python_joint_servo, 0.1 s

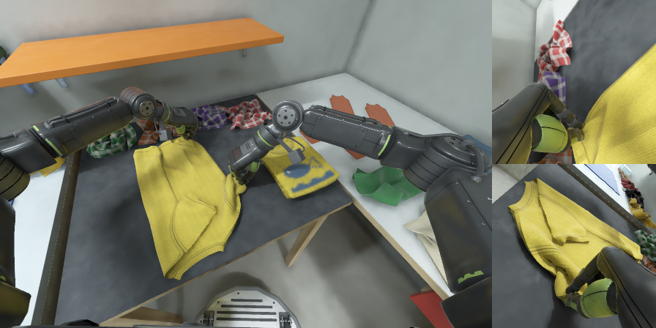R joints 80 27 -84 94 107 -63 -45, 422 16 30, -1 3 -100, -27 96 3, 0, tips 13 40 125, 17 51 126, 6 45 63, -10 43 56, -22 42 51. L joints 82 46 -86 82 83 -47 -23, 619 216 23, 23 15 -96, -59 81 -2, 0, tips 14 -40 125, 17 -52 126, 6 -45 63, -10 -43 56, -22 -42 51. Torso joints 326. Base. Camera 102 2 471, 66 1 -75, 2 -100 0
right.servo_j([1.392, 0.478, -1.459, 1.645, 1.875, -1.098, -0.792])
right.gripper.move(0.000)
right.move_thumb(0.013, 0.040, 0.125)
right.move_index(0.017, 0.051, 0.126)
right.move_middle(0.006, 0.045, 0.063)
right.move_ring(-0.010, 0.043, 0.056)
right.move_little(-0.022, 0.042, 0.051)
left.servo_j([1.423, 0.802, -1.496, 1.430, 1.441, -0.813, -0.394])
left.gripper.move(0.000)
left.move_thumb(0.014, -0.040, 0.125)
left.move_index(0.017, -0.052, 0.126)
left.move_middle(0.006, -0.045, 0.063)
left.move_ring(-0.010, -0.043, 0.056)
left.move_little(-0.022, -0.042, 0.051)
torso.move(0.326)
base.move(0.000, 0.000, 0.000)

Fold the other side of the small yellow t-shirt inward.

right.servo_j([1.411, 0.499, -1.441, 1.661, 1.895, -1.128, -0.785])
right.move_thumb(0.020, 0.077, 0.104)
right.move_index(0.025, 0.014, 0.103)
right.move_ring(-0.011, 0.043, 0.055)
left.servo_j([1.434, 0.813, -1.500, 1.460, 1.402, -0.811, -0.365])
left.move_thumb(0.020, -0.079, 0.104)
left.move_index(0.025, -0.014, 0.102)
left.move_middle(0.006, -0.044, 0.063)
left.move_ring(-0.010, -0.044, 0.055)
